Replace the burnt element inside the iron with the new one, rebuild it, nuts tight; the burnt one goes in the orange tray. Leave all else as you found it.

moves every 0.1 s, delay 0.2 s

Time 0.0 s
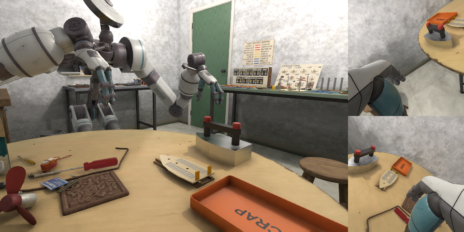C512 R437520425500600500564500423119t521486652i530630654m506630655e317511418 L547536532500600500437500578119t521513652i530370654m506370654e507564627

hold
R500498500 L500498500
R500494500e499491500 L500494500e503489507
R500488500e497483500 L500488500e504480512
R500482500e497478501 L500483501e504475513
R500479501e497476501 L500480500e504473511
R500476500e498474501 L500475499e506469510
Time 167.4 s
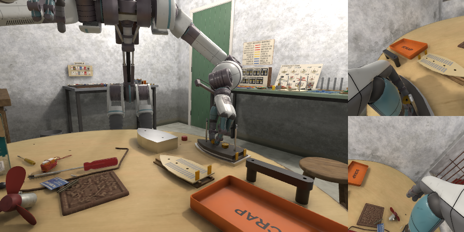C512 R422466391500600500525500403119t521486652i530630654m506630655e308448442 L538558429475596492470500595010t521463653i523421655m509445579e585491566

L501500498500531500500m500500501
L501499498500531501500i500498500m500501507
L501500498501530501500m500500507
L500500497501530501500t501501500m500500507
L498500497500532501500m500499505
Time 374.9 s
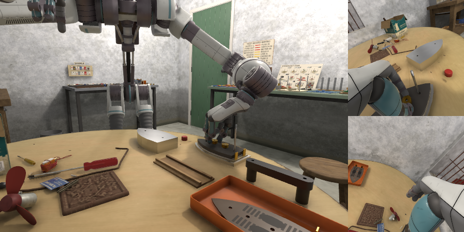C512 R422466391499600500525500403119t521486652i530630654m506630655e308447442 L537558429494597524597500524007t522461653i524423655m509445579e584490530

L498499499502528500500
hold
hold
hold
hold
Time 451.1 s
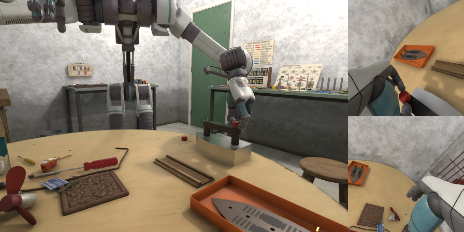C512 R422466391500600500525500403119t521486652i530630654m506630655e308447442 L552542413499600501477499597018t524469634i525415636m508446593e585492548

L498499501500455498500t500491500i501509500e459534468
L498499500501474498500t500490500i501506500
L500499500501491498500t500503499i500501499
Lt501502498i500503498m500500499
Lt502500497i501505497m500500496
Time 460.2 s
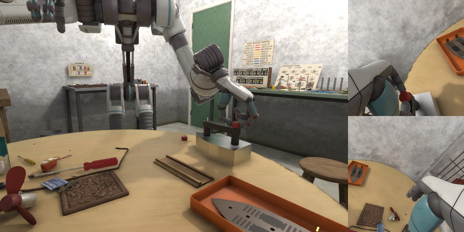C512 R422466391500600500525500403119t521486652i530630654m506630655e308447442 L551542414499600500415500552010t523463634i526419636m509446592e540527537

L500500499499557501500t500498499m500500496e562465536
L501499500499557501500t500497499i501504498m500500496
L501499499499553502500t500498499i501505498m500500496
L500499498499549503500t500496499i501507498m500500496
L500499498500546503500m500500496e534466494
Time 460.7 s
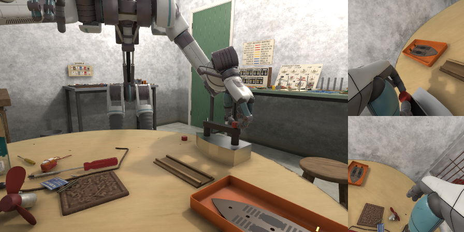C512 R422466391500600500525500403119t521486652i530630654m506630655e308447442 L552542413502600501475499597010t525464632i526421635m509446586e564513549

L499499498500545502500i501507498m500500496
L499499499500544502500m500499497e521474477
L500500499500545502500
L500500499500546502500
L499499499500548502500
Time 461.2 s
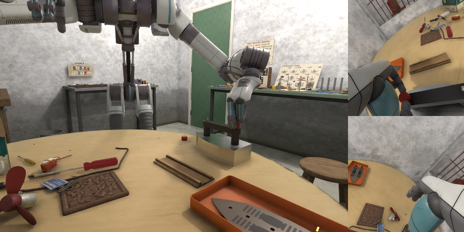C512 R422466391500600500525500403119t521486652i530630654m506630655e308447442 L551542412502600500558499582010t525464632i526422635m509445580e581495543

L498499499501553501500
L498499499501552501500t500497499i501505498
L499499499501534501500t500499500i500501500
L500499499501514500500t500501500i500499500
L500499500501504499500
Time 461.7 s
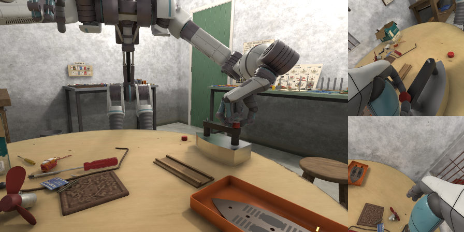C512 R422466391499600500525500403119t521486652i530630654m506630655e308447442 L551542412500600499600500504010t525464632i526422635m509445579e580490519

L500499500501496500500t500501500i500499500
L501500500501474500500t500501500
L502501500500454500500t500504500i500497499
L502500502499448500500t499505499i499495499
L502499503499450500500m500500501
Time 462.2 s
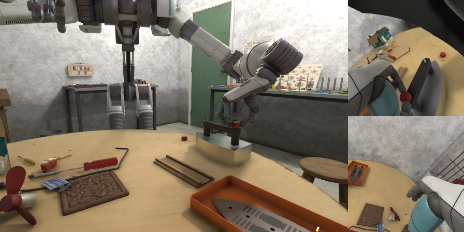C512 R422466391500600500525500403119t521486652i530630654m506630655e308447442 L551542411501600500600499507013t525465633i526420636m509445579e580490519

L501499502498453500500t499501500m500501506
L499500501498455500500t500499501m500500507e484526538
L499500501498456500500m500500507e464545531
L500502503499455500500m500500507e460544524
L501499503499453499500m500501506
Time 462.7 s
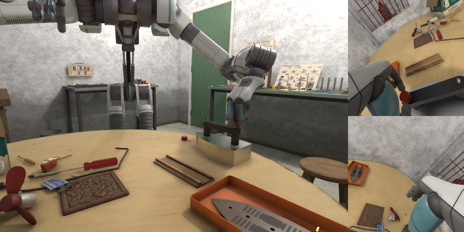C512 R422466391500600500525500403119t521486652i530630654m506630655e308447442 L552542412500600501555499583019t524470632i525415635m509445584e581496543

L500499502499451498500m500500505
L499500502500449498500
L499500501500446498500t500498500i500502500
L498500501501443498500t500494500i501506500
L497500502501448498500t500491500i501509500
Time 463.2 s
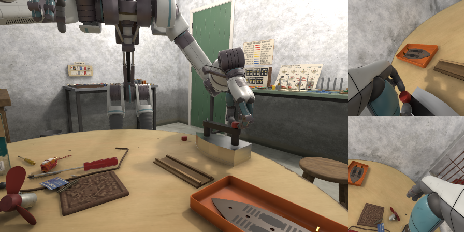C512 R422466391500600500525500403119t521486652i530630654m506630655e308447442 L552542413498600500470499595019t524469633i525415635m509445592e558517549

L498499501501470497500t500495500i501504500
L499500500501490497500t500501499i500500499m500500499
Lt501499498i500502498m500501496
Lt501497498i500504498
L500499500500507500500m500500496
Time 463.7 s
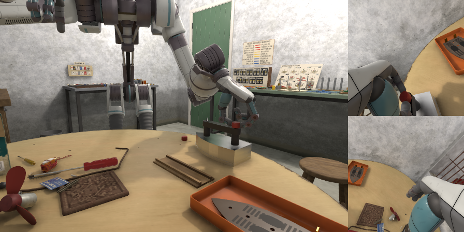C512 R421466391500600500525500403119t521486652i530630654m506630655e308447442 L551542414500600500416500554011t524464633i526420635m509445593e536529537

L501500499500529500500t501495499i501505499m500500496
L501500498500549500500m500500496
L502500499500556501500i501505498m500500496
L502500499500555502500t500495499i501506498m500500496
L501500498499552502500m500500496
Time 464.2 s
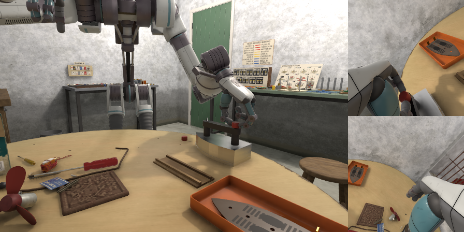C512 R421466391500600500525500403119t521486652i530630654m506630655e308447442 L552542413501600501443500582010t525463632i526421635m509446586e548524544

L500500498499549502500m500500496
L500499498500547503500e535466490
L501500498500546503500m500499498
L500500498500547502500
L499500498500548502500e508486462
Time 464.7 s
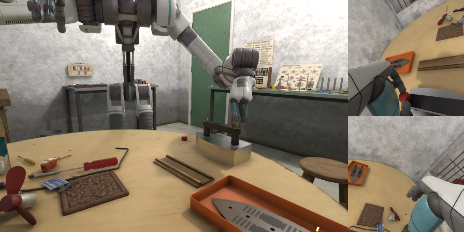C512 R422466391500600500525500403119t521486652i530630654m506630655e308447442 L552542412502600501535499594010t525463633i526421635m509446580e574503547

L499500498501549502500
L498500498501552501500
L498499498501555501500i501505498m500499499
L498499499501541501500t500498499i500502499
L499499499501519501500t500501500i499500500m500501500
